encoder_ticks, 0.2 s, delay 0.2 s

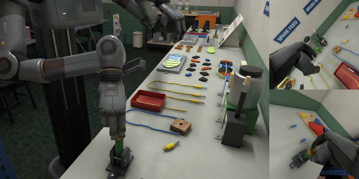R joints 17 25 -32 101 -7 -97 81, 565 -224 135, 0 1 -100, 67 -74 0, 26, tips 16 25 123, 26 69 125, 6 68 124, -13 42 57. L joints 16 52 -23 144 30 -97 55, 469 185 305, 0 0 -100, -100 0 0, 34, tips 17 -22 123, 26 -72 124, 6 -72 124, -13 -40 67. Torso joints 809. Base. Camera 881 -530 487, -57 68 -46, 76 65 0
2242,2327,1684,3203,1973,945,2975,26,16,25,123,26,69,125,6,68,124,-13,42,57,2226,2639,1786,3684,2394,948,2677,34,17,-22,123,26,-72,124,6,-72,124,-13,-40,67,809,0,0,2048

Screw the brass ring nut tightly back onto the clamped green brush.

2332,2190,1730,3028,1897,743,3240,12,21,59,110,24,50,119,6,52,118,-13,42,57,2228,2639,1785,3686,2394,945,2679,34,17,-22,124,26,-72,124,6,-72,124,-13,-40,67,809,0,0,2048
